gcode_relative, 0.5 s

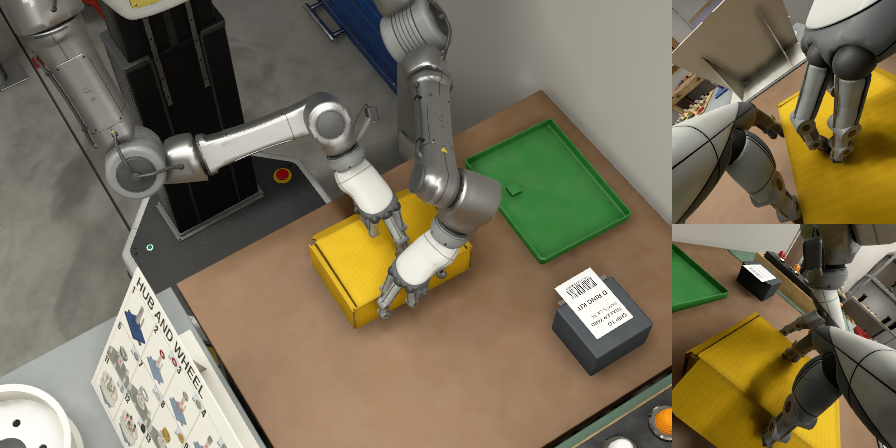R 538 106 86, 7 0 -100, 100 7 7, 102, tips 9 -7 134, 25 108 136, 6 114 135, -11 45 65. L 661 86 63, 0 0 -100, -8 100 0, 102, tips 9 10 133, 26 -103 137, 7 -113 135, -11 -44 71. Base. Camera 1364 -413 1646, -47 25 -85, 53 84 -5

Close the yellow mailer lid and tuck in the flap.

T1 G91 G1 X-3.0 Y-0.2 Z-5.9 A0.2 B-1.4 C-0.2 S89.9
T1 M100 (thumb) -0.5 -1.1 0.0
T1 M100 (index) 1.0 0.3 -0.6
T1 M100 (middle) 0.6 -5.6 0.3
T2 G91 G1 X-0.3 Y-0.1 Z0.3 A0.0 B0.0 C0.0 S101.2
T2 M100 (index) -1.6 1.5 0.8
